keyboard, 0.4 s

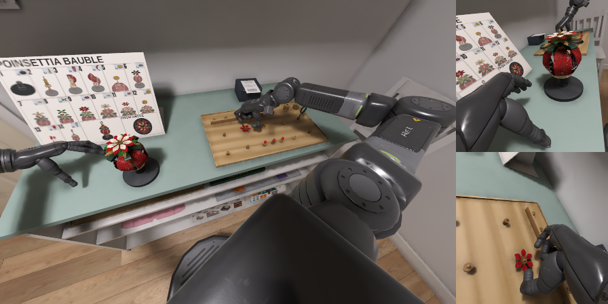R 113 460 495, 0 100 0, -86 0 50, 28, tips 16 17 107, 16 76 108, 6 44 75, -10 40 66, -22 39 59. L -414 443 248, 53 85 -1, -46 29 -84, 96, tips 15 12 123, 21 -106 124, 4 -106 125, -13 -107 122, -28 -104 102. Base. Head -43 49. Camera 1305, 6 80 60, 100 -7 0

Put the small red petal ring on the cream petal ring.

R> f3 x1
